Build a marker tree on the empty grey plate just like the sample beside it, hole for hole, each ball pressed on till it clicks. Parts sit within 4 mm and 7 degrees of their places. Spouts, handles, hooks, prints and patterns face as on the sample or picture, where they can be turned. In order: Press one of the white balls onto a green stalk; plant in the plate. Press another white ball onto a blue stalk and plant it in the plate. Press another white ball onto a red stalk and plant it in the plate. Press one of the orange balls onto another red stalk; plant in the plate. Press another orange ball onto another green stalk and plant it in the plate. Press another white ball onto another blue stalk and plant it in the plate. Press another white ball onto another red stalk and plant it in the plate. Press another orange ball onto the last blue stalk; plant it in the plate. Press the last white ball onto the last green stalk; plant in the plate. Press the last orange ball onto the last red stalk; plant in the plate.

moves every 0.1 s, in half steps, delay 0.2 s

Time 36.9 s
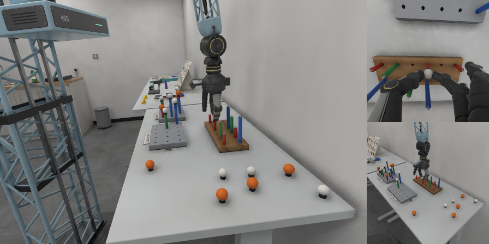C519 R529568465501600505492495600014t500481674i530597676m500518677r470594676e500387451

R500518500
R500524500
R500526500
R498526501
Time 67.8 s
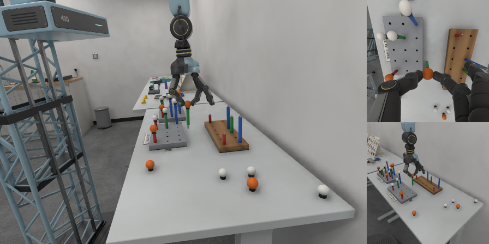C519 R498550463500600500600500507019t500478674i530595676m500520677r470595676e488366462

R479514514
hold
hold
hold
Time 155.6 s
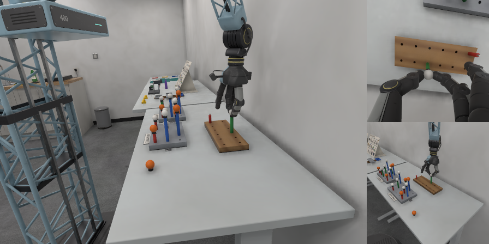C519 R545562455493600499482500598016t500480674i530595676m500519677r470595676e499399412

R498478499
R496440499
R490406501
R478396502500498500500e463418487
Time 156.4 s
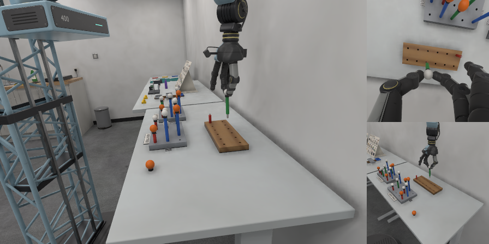C519 R539538455493600499481500598016t500480674i530595676m500519677r470595676e491381409

R403458516e460432513
R397472516501498502500e464440518
R395478516501498502500
R393482517501496502500
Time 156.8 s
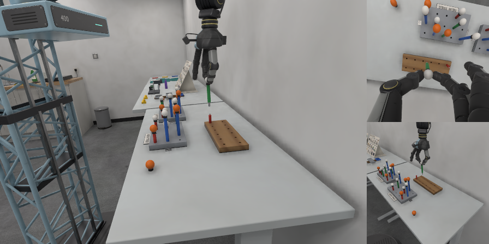C519 R520527459494600499479500598016t500480674i530595676m500519677r470595676e481364411

R393484519
R393486519499498502500
R393488519499498502500e475460544
R395498516501496502500e483470550
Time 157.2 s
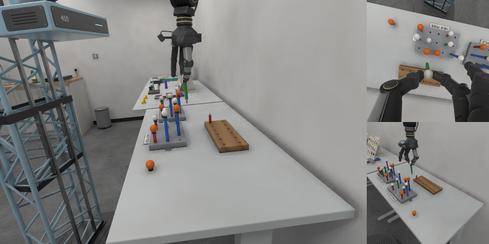C519 R497523462494600499477500597016t500480674i530595676m500519677r470595676e474352419

R400510515e495480564
R421522513501498502500e513500555
R441534512499498502500e525518545
R454540506e532528547
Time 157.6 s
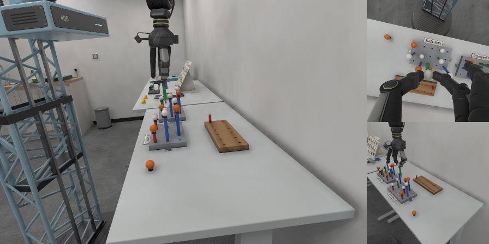C519 R476523466494600499475500597016t500480674i530595676m500519677r470595676e470344431

R462544504e541542520
R471548506500498500500e552560478
R478554502e555572466
R484566500e558580486
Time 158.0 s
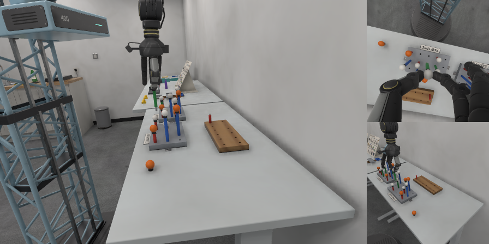C519 R467532468493600498474500597016t500480674i530595676m500519677r470595676e477350440

R486582504500498500500e564592507
R493582504e558594509
R498566501e545578496
R499540498e525550487
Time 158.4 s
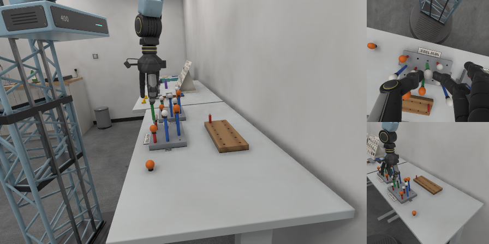C519 R463548468493600498473500596016t500480674i530595676m500519677r470595676e489367437

R499516498e510524491
hold
hold
R500500500
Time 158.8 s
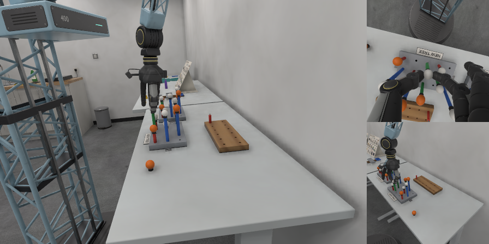C519 R463555468493600498473500596016t500480674i530595676m500519677r470595676e496379436

hold
hold
R502502499504500501500
R503506497509498502500
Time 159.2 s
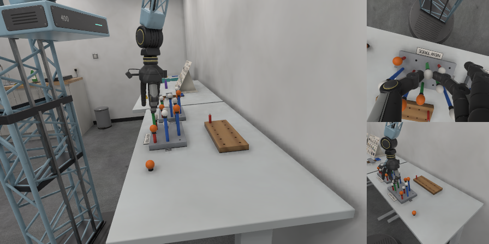C519 R463555468493600498473500596016t500480674i530595676m500519677r470595676e496379436

R505510495
R501510498504500501500
R501510502
R500510500
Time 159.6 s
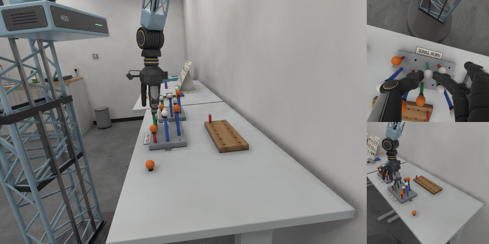C519 R464556467492600502472496596016t500480674i530595676m500519677r470595676e496380431

R499510498
R500510500
R501510502
R500508500
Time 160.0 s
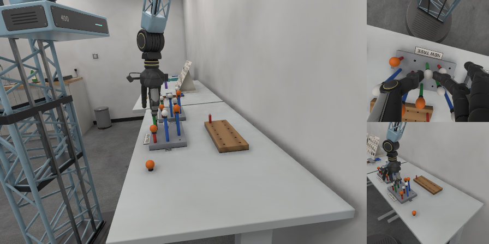C519 R464559468492600502472495596016t500480674i530595676m500519677r470595676e497383429

R499508498
R500510500
R500510500
R500510500
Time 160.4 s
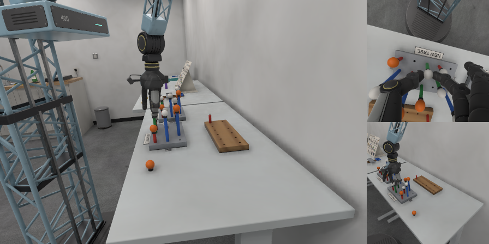C519 R464561468492600502472496596016t500480674i530595676m500519677r470595676e498386428

R500508500
hold
hold
R500504500t500520491m500468485
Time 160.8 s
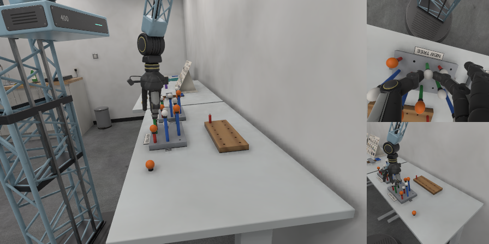C519 R464562468492600502472496596016t500480674i530595676m500519677r470595676e499387428

R500502500t500499500m500499500
Rm500500501
R500502500m500499500
Rt500499500m500499500
R500500500m500500499
R500496500t500495500i500502499m500504499r500502499
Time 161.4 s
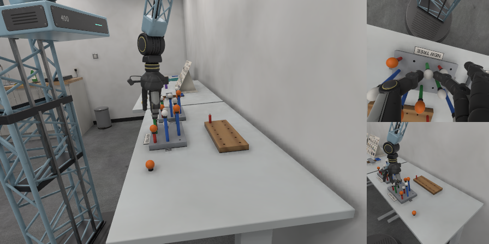C519 R464561468492600502472496596020t500478675i530595676m500522678r470595676e499387428

R498488501t500489500i500515492m500509499r500515492
R498472499t500488501i500517491m500510500r500517491
R499460496t500493501i500516490m500506500r500516490
R501460479i500515489r500515489e475444507
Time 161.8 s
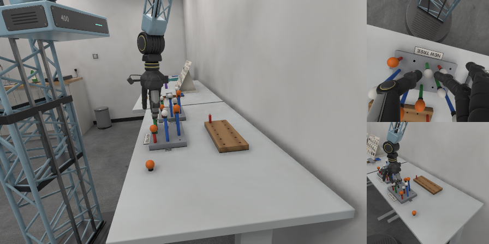C519 R464560468492600502472495596031t500472675i530602672m500527677r470602672e498386428

R504466460499500498500i500513490r500513490
R504482431i500509493r500509493
R504498408499500498500i500506496r500506496
R503510398499500498500
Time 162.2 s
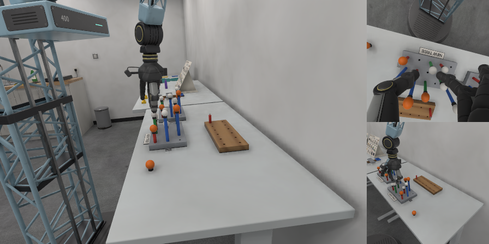C519 R464552462493600502472496596040t500467676i530621660m500531678r470621660e493375428

R503516398499500496500
R504520399e474512414
R505522397497502497500e472512421
R506524399496500495500e472512421
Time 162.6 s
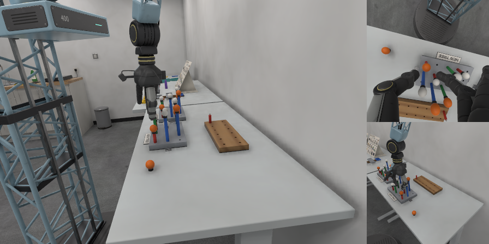C519 R465554441495600502472497596040t500467676i530625657m500531678r470625657e488375408

R504526399e468518420
R502530400499500496500e465524418
R503536406499502496500e455534404
R504546416499500496500e451552397
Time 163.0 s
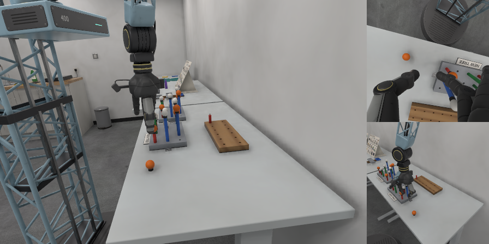C519 R466560419497600501472498596040t500467676i530624657m500531678r470624657e481378391

R503556429499500496500e461558411
R501552452e471558431
R502542477e481550451
R500524494e488532470
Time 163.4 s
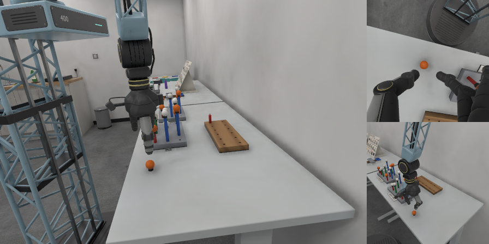C519 R467570402499600501472499596040t500467676i530624657m500531678r470624657e473388372

Re494512487
hold
hold
R502510499t500501500m500499500
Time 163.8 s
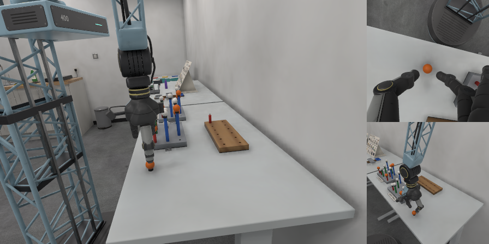C519 R467574400500600500472499596040t500467676i530624657m500531678r470624657e470395365

R503520497t500503499m500496499
R501528498t500514496i500496503m500479494r500496503
R500530500t500502500i500500499m500499500r500500499
R501528502t500509498i500498501m500489497r500498501
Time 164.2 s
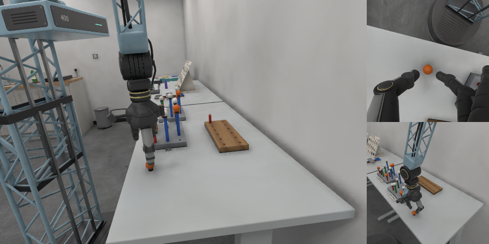C519 R467577400500600500472500596037t500468675i530624657m500529677r470624657e470397364

R502520499t500495502i500503498m500510503r500503498
R500512500
R498508501t500494502m500509503
hold
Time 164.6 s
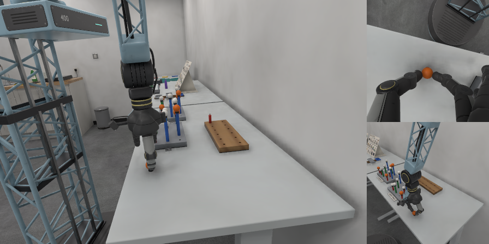C519 R467582400500600500472500596025t500474675i530624657m500523676r470624657e471403363

Rm500501501
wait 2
R499500498t500504500m500496500
R501502498t500505500m500494500
Rt500505500
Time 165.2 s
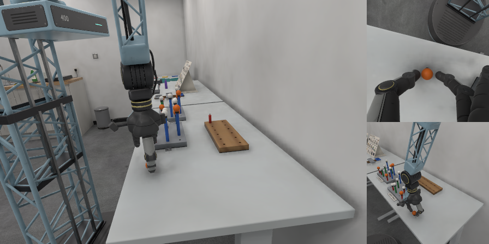C519 R467583400500600500472500596036t500469676i530624657m500529678r470624657e471404362

R500500500t500505500m500494500
Rt500505500m500494500
R500496500t500501500m500498500
R500478500t500504498i500499501m500492497r500499501
